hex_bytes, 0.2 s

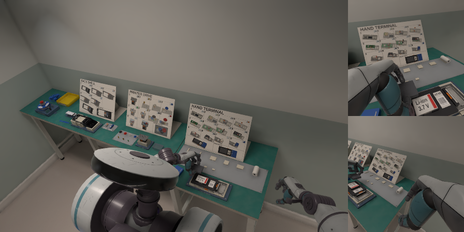R 365 1084 625, -34 92 21, 23 -14 96, 29, tips 22 24 153, 22 92 155, 8 55 93. L -18 1183 888, 38 91 -18, -46 2 -89, 27, tips 24 -26 134, 25 -91 136, 9 -56 79. Base. Camera 1259, -9 64 76, 99 13 0

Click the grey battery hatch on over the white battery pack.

800800800800800800C1880080080080080080080080080093F90D8DB7F67FF804E6F800800800800800800800800800800800800
